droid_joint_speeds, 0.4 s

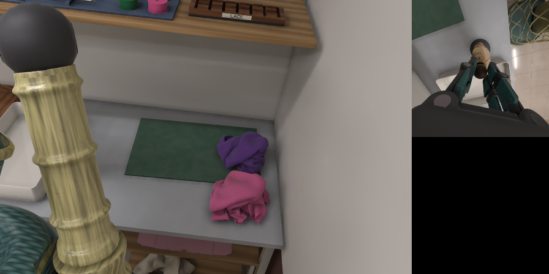R joints 162 -11 30 101 0 -58 150, 615 121 326, 0 0 -100, -88 47 0, 24. Torso joints 562. Base. Camera -204 -415 1058, 74 6 -67, 15 -99 8

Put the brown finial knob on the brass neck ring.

[0.00, 0.00, 0.00, 0.00, 0.00, 0.00, 0.00, 0.67, 0.000, 0.000, 0.000, 0.000]
